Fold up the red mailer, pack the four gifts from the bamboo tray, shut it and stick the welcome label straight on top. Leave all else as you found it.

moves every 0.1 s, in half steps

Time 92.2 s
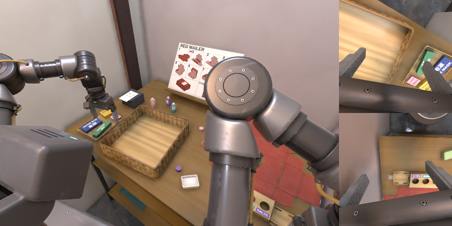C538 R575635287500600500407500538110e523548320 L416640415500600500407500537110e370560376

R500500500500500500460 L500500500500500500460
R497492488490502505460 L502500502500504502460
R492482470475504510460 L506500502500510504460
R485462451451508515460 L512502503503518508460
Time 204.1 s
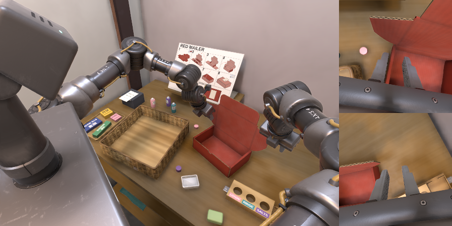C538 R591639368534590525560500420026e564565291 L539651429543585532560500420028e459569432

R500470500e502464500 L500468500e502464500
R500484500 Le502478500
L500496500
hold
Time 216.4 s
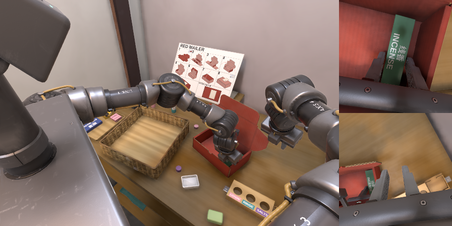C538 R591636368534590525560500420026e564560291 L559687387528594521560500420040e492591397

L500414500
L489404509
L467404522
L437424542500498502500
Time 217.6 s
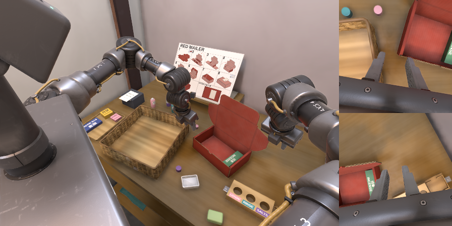C538 R591636367534590525560500420026e564560291 L512656419527594523565500424040e449569438

L366492567500494502500
L364494557500494502500
L363498547500494502500e351504526
L363500543500494500500e348508512
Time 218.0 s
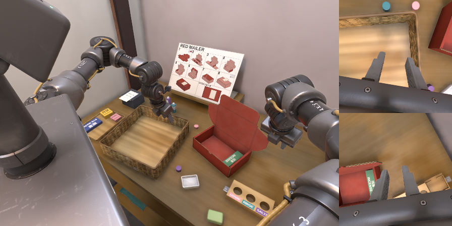C538 R591636368534590525560500420026e564560291 L485655432526594524568500427040e420570446

L360502540500494500500e342516501
L360502538500494502500e335522487
L358502538500494502500
L360504538500494500500
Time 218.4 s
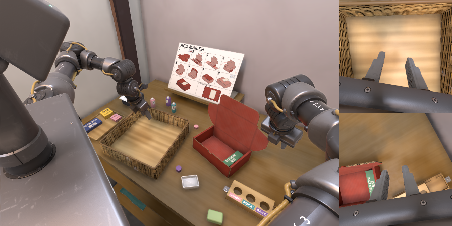C538 R591636368534590525560500420026e564560291 L457655440524594525571500430040e386574444

L360502538500494500500
L360504538500494500500
L360506536500494500500
L358512534500494500500
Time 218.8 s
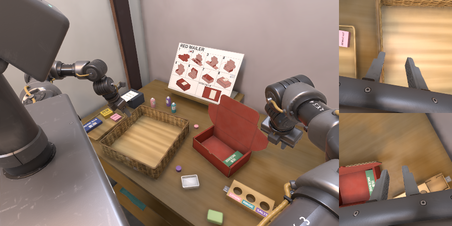C538 R591636368534590525560500420026e564560291 L428656447524594526574500432040e352582428

L358514532500494502500e386518393
L358516530500494502500
L356518530500494502500
L358522528500494500500
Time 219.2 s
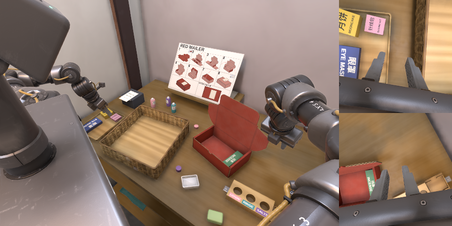C538 R591636368534590525560500420026e564560291 L403659453522594526576500435040e332586406

L360524528502494500500e448516409
L367530525502494500500e463518426
L379540522500494500500e474516444
L413548516500496502500
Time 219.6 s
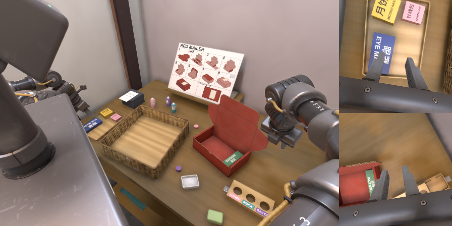C538 R591636368534590525560500420026e564560291 L373665459522594527579499439040e324588391

L452552507
L484542503
L496522500
hold
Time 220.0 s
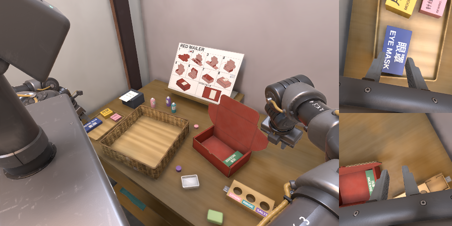C538 R591636368534590525560500420026e564560291 L366674460521594527580500439040e323591390

L502500498
hold
L502502500500500500533
L500512500
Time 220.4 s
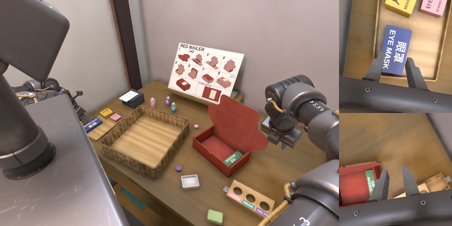C538 R591636368534590525560500420026e564560291 L366674460521594528580500439040e323591390

L500522500
L500530498e502518498
L500532498e504524500
L500534498
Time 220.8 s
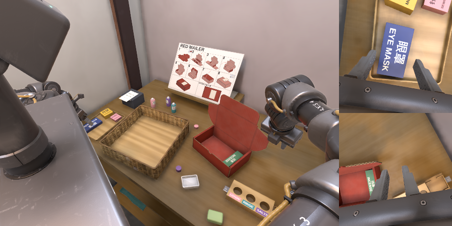C538 R591636368534590525560500420026e564560291 L366679460521594527580500439073e324594390

L500534498
L500534500
L500532500
L500520500
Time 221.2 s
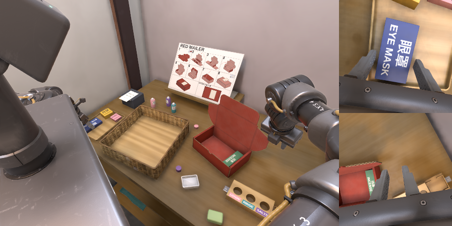C538 R591636368534590525560500420026e564560291 L366686460521594527580500439073e325597391

hold
L500500498
hold
hold
L500500500500500500497
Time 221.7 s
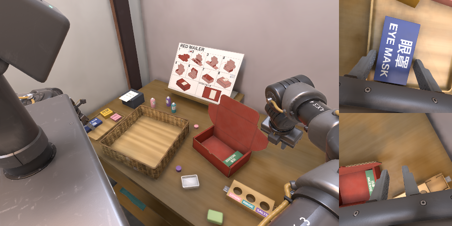C538 R591636368534590525560500420026e564560291 L366687459521594528580500439073e325598391

hold
hold
L500500500500500500497
hold
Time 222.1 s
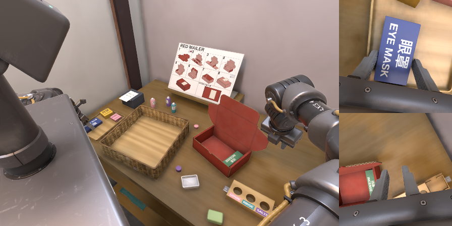C538 R591636368534590525560500420026e564560291 L366688460521594527580500439067e325598391

L500500500500500500497
hold
L500498500500500500497
hold
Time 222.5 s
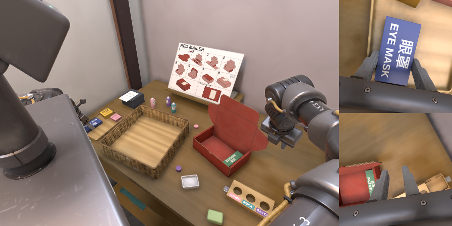C538 R591636368534590525560500420026e564560291 L366687460521594527580500439062e325598391

L500498500500500500497
L500500498
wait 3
L500476500
L500450500e491478491
